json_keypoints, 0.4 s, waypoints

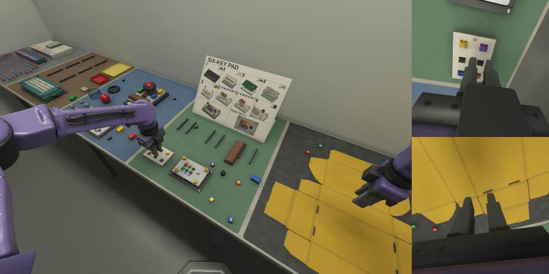R 333 -440 153, 0 0 -100, -77 64 0, 24. L 552 214 67, 0 0 -100, -86 50 0, 15. Base. Camera 128 2 638, 66 1 -75, 2 -100 0
{"right": {"points": [332.7, -440.1, 273.1, 349.9, -453.9, 153.1, 316.1, -425.6, 153.1]}, "left": {"points": [551.5, 214.0, 187.3, 536.6, 222.5, 67.2, 566.8, 205.0, 67.3]}, "base": [0.0, 0.0, 0.000]}

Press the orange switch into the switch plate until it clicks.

{"right": {"points": [332.9, -440.2, 272.8, 350.1, -454.1, 152.8, 316.3, -425.7, 152.8]}, "left": {"points": [574.7, 261.9, 174.0, 560.0, 270.7, 54.0, 590.2, 253.3, 54.1]}, "base": [-0.1, 0.0, 0.000]}
